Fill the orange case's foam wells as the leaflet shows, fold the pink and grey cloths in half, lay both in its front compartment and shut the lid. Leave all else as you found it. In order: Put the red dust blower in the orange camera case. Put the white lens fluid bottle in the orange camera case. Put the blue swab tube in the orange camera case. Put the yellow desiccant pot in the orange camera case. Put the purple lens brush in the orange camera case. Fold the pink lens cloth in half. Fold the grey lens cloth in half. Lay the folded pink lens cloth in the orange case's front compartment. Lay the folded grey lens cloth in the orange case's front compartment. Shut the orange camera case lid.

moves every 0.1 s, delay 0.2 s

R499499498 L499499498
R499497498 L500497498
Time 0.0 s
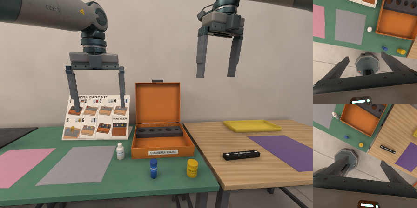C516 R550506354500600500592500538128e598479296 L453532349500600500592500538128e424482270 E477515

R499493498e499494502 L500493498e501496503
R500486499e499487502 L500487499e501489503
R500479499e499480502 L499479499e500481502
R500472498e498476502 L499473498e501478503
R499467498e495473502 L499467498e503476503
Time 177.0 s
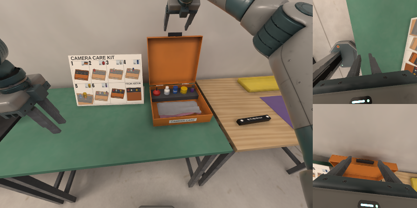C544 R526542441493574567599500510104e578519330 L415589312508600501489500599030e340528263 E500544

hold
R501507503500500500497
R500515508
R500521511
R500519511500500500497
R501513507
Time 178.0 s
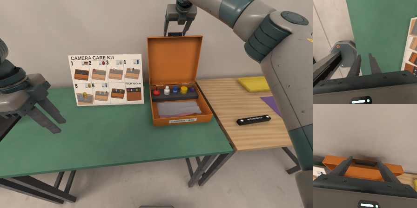C544 R525550445493575566599500510098e576523332 L415589312508600501489500599030e340528263 E500544

R501499498500500500497
hold
R501499498500500501497
hold
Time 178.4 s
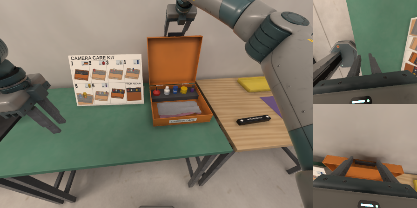C544 R525550445493574567599499510092e576523332 L415589312508600501489500599030e340528263 E500544

R501499499500500500497
L502499499
R501499499500500500497
hold
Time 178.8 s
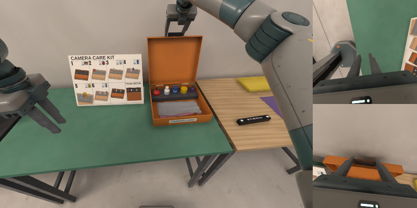C544 R525550445493574567599500510086e576523332 L415589312508600501489500599030e340528263 E500544

R500499498500500500497
hold
R499499498500500500497
hold
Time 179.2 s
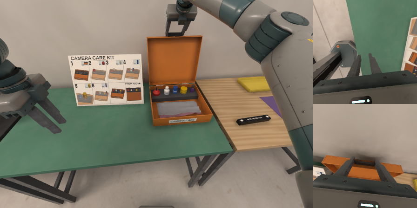C544 R526550445494574566599500510081e575523332 L415589312508600501489500599030e340528263 E500544

R498499498500500500497
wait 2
R500497484
R501495469
R503494450499499500500
R504496438497498500500
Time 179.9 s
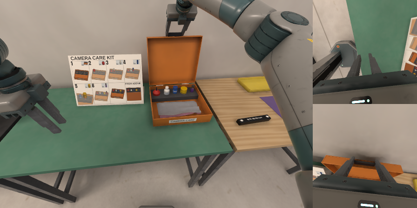C544 R526549443494574567600500509080e580522331 L415589312508600501489500599030e340528262 E500544

R505500432496498500500
R505505430495498499500
R505511431496499499500
R505516432496499499500
